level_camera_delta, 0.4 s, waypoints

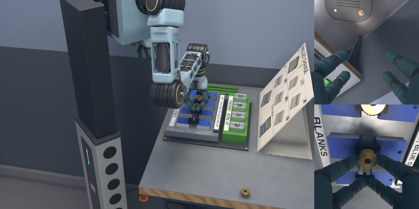R 127 867 1303, -1 99 -16, 99 -1 -15, 21, tips 19 -17 131, 19 20 131, -19 7 127, -19 -7 127. L -59 817 1607, 0 100 0, -59 0 81, 52, tips 19 34 131, 19 -34 131, -19 -34 131, -19 34 131. Base. Camera 922, -2 55 84, 100 3 0

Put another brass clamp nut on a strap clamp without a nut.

R496502500500527501485t500506498i501486496m500502501r500498501 L500500500500500500499i500500500m500500500r500500500 B500500500
